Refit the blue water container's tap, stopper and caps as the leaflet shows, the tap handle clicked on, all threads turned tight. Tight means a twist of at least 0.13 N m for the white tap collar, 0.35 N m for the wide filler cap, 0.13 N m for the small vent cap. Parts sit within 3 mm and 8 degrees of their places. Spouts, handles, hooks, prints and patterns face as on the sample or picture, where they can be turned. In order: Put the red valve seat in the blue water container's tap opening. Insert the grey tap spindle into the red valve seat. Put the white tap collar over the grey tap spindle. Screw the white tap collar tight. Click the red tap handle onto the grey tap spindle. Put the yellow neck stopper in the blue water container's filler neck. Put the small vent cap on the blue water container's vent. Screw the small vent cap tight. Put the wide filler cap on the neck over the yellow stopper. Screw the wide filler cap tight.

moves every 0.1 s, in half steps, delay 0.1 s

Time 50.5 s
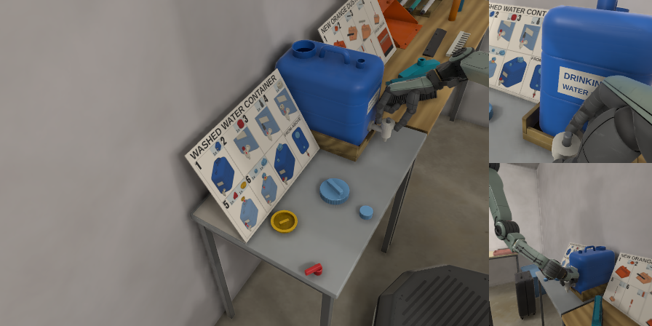C546 R591711488462585464415483549022t520524649i521580651m508552589r487549580e639625424

R504502499493520505500t502529492i504477491m500499496r500500496
R504502499488534510500t502528492i504476491m500500496
R506502499480546516500i504475492m500500496r500500497
R508504500478554526500i504474491m500500496r500500497
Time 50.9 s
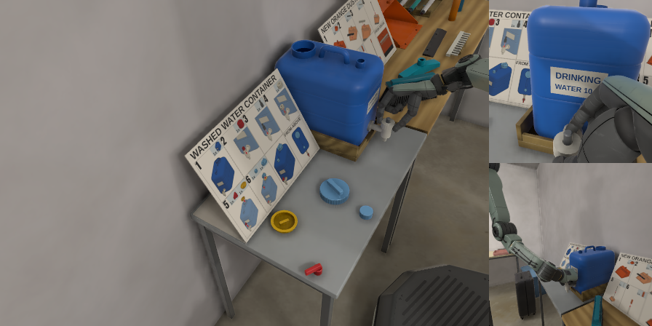C546 R591711487451580466427483566018t520529648i521580650m508552585r487549576e640626419

R509506498479554530500m500500496r500500497
R508506493483556531500m500500496r500501497
R506504493488558528500
R504502491494560519500m500500497r500501497
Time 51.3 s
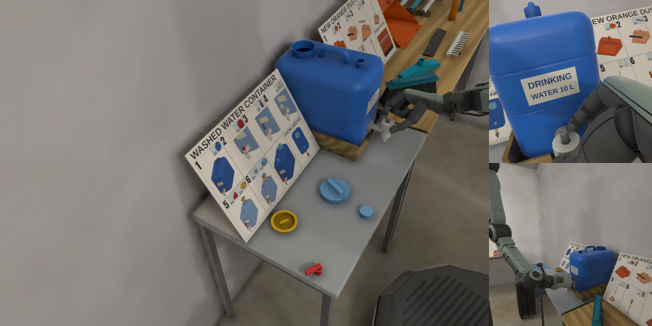C546 R592711487423562482465483592018t520528648i521580650m508552580r487549572e640629409

R500500490500558510500
R500500492502548502500m500501498r500501497
R499500494502534500500
R499498496502518500500m500502498r500502498
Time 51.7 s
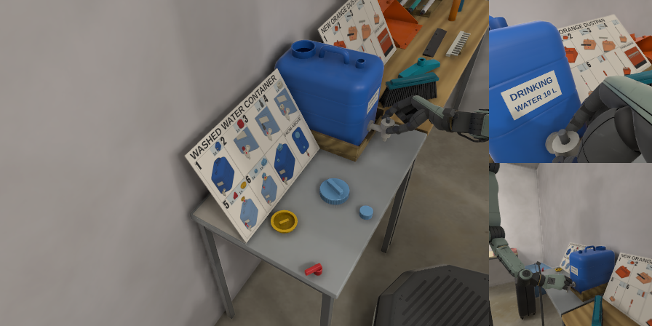C546 R592712487419557512503484599019t520528648i521580650m508553577r487551568e638630389

hold
hold
hold
hold
hold
